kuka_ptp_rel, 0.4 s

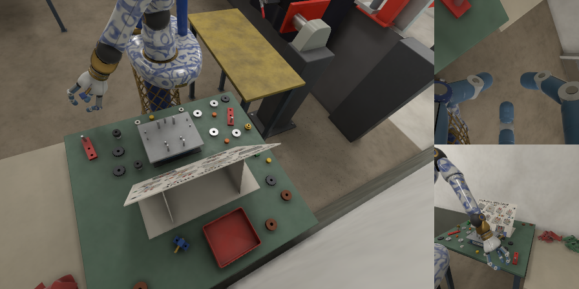R joints -10 35 -61 140 -28 -1 138, 256 -352 90, -7 -59 -81, -85 -39 35, 37, tips 0 -27 147, 23 13 147, -22 13 147. Torso joints 575. Base. Camera 914 -191 725, -42 31 -85, 42 90 12

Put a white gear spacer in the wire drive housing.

PTP_REL {A1 30.51, A2 -14.37, A3 40.73, A4 -5.23, A5 12.67, A6 20.37, A7 -31.39}
GRIP(37.5)
SET_base({forward 0.3, left 0.0, turn_left -0.01})
